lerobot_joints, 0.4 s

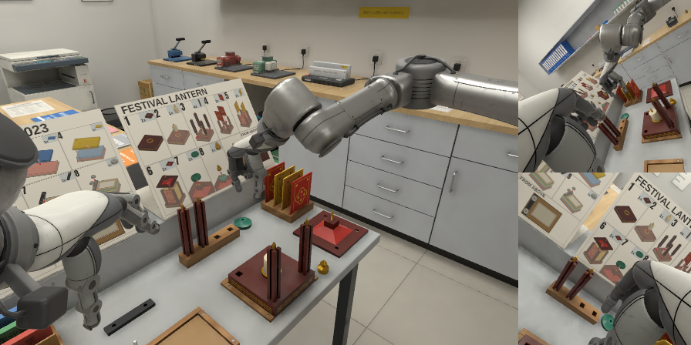R joints 86 37 -78 109 53 -84 92, 663 15 214, -1 -1 -100, 100 0 -1, 22, tips 14 24 134, 16 77 136, 7 47 80, -11 44 71. L joints 46 106 -39 120 146 -41 -48, 522 352 304, 17 -29 -94, -48 81 -34, 104, tips 9 10 133, 25 -112 135, 6 -113 135, -11 -113 131. Torso joints 702. Base. Camera 187 463 584, 63 -64 -45, -72 -69 -2
{"right_j1.pos": 85.8, "right_j2.pos": 36.6, "right_j3.pos": -78.3, "right_j4.pos": 108.8, "right_j5.pos": 53.2, "right_j6.pos": -84.4, "right_j7.pos": 92.5, "right_grip.pos": 21, "right_thumb_x.pos": 14.2, "right_thumb_y.pos": 24.2, "right_thumb_z.pos": 134.0, "right_index_x.pos": 16.1, "right_index_y.pos": 77.2, "right_index_z.pos": 135.8, "right_middle_x.pos": 7.0, "right_middle_y.pos": 46.6, "right_middle_z.pos": 80.4, "right_ring_x.pos": -10.6, "right_ring_y.pos": 43.6, "right_ring_z.pos": 70.9, "left_j1.pos": 45.8, "left_j2.pos": 106.4, "left_j3.pos": -39.4, "left_j4.pos": 119.5, "left_j5.pos": 145.9, "left_j6.pos": -40.6, "left_j7.pos": -48.1, "left_grip.pos": 100, "left_thumb_x.pos": 8.8, "left_thumb_y.pos": 10.0, "left_thumb_z.pos": 133.1, "left_index_x.pos": 24.9, "left_index_y.pos": -112.4, "left_index_z.pos": 134.9, "left_middle_x.pos": 6.5, "left_middle_y.pos": -112.7, "left_middle_z.pos": 135.3, "left_ring_x.pos": -11.4, "left_ring_y.pos": -113.2, "left_ring_z.pos": 131.3, "t1.pos": 702.2, "forward.pos": 0.0, "left.pos": 0.0, "turn_left.pos": 0.0}

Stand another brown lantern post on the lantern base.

{"right_j1.pos": 87.9, "right_j2.pos": 27.6, "right_j3.pos": -79.2, "right_j4.pos": 86.1, "right_j5.pos": 54.4, "right_j6.pos": -75.8, "right_j7.pos": 82.1, "right_grip.pos": 21, "right_thumb_x.pos": 14.1, "right_thumb_y.pos": 24.3, "right_thumb_z.pos": 134.0, "right_index_x.pos": 15.9, "right_index_y.pos": 77.0, "right_index_z.pos": 135.7, "right_middle_x.pos": 6.9, "right_middle_y.pos": 46.5, "right_middle_z.pos": 80.2, "right_ring_x.pos": -10.6, "right_ring_y.pos": 43.4, "right_ring_z.pos": 70.3, "left_j1.pos": 45.6, "left_j2.pos": 106.4, "left_j3.pos": -39.4, "left_j4.pos": 119.6, "left_j5.pos": 146.0, "left_j6.pos": -40.4, "left_j7.pos": -48.3, "left_grip.pos": 100, "left_thumb_x.pos": 8.8, "left_thumb_y.pos": 9.9, "left_thumb_z.pos": 133.1, "left_index_x.pos": 24.9, "left_index_y.pos": -112.5, "left_index_z.pos": 134.8, "left_middle_x.pos": 6.5, "left_middle_y.pos": -112.6, "left_middle_z.pos": 135.3, "left_ring_x.pos": -11.4, "left_ring_y.pos": -113.1, "left_ring_z.pos": 131.3, "t1.pos": 703.5, "forward.pos": -0.1, "left.pos": 0.0, "turn_left.pos": 0.0}
